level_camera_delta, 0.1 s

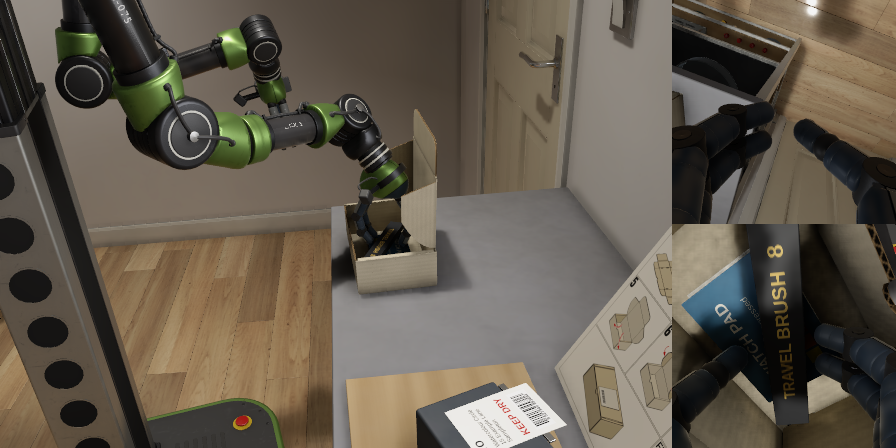R 43 598 1049, -2 100 -2, -91 -1 41, 47, tips 0 -34 145, 12 29 146, -12 30 146. L -155 492 1328, 16 98 -14, -23 17 96, 14, tips 0 16 146, 12 -15 147, -12 -16 147. Base. Camera 1423, -4 47 88, 100 9 0

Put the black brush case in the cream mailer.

R500478500500500496491t500507500i500495499m500495500 L500500500500500500499t500500500i500500500m500500500 B500500500
